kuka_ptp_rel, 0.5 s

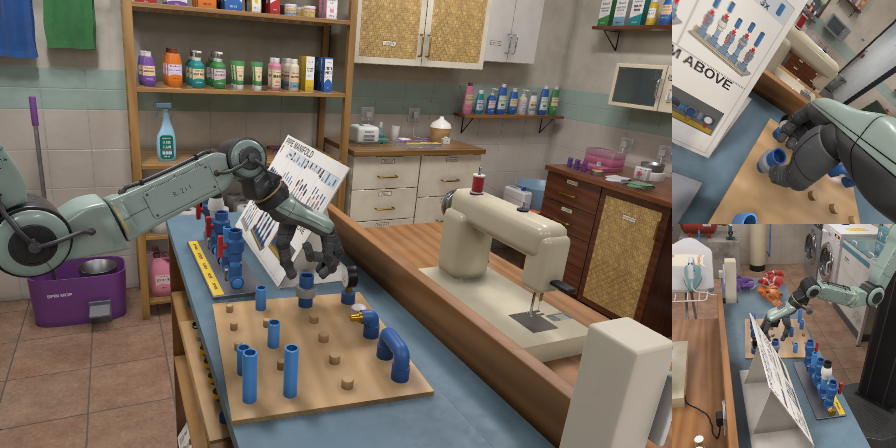R joints 23 17 93 -14 -73 21, 638 -270 87, 3 -3 -100, 71 -70 4, 41, tips 20 26 148, 31 86 150, 8 86 149, -13 48 79. Torso joints 754. Camera -170 -747 500, 84 44 -32, 48 -88 6

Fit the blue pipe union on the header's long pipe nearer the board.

PTP_REL {A1 -0.05, A2 -0.25, A3 -1.68, A4 -0.19, A5 1.85, A6 0.54}
GRIP(27.2)
SET_thumb({thumb_x -0.2, thumb_y 3.7, thumb_z 0.1})
SET_index({index_x 0.0, index_y -8.9, index_z 0.0})
SET_middle({middle_x 0.0, middle_y -7.4, middle_z 0.0})
